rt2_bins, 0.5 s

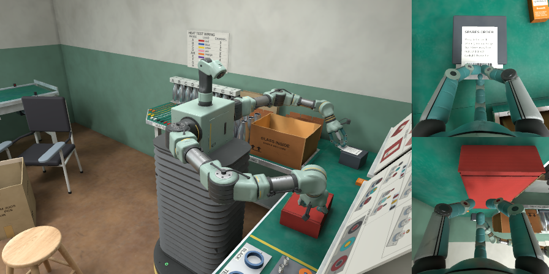R 584 -55 130, -2 62 -79, -88 35 30, 24, tips 0 -20 146, 17 10 146, -17 10 147. L 535 651 91, 59 -10 -80, 25 -92 30, 3, tips 0 8 146, 6 -3 144, -12 -7 147. Base. Camera 756 -1010 801, -53 74 -41, 81 59 1

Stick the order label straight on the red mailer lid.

0 128 128 128 128 128 128 211 128 128 128 128 128 128 128 128 128 128 129 150 128 128 128 255 128 128 128 128 128 128 128 128 128 128 128 128
